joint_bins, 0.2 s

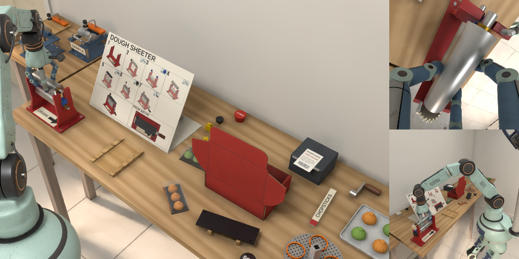R joints 2 31 83 -2 61 -134, 542 -32 1001, -4 -3 -100, -67 74 0, 51, tips 0 -28 146, 30 21 149, -29 22 149. Torso joints 282. Base. Camera -906 -423 2076, 72 -8 -69, -11 -99 0

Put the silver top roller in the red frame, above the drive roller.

130 127 133 133 120 123 63 128 128 128 128 128 128 128 128 128 128 128 128 128
